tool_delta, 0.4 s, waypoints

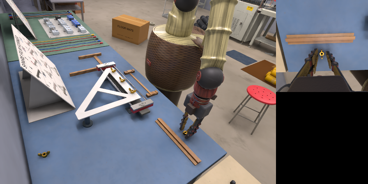R 275 578 486, 0 100 0, -56 0 83, 31. Base. Camera 605, 7 63 78, 99 -11 0

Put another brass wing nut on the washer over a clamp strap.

R499501506500501501477 B500501500
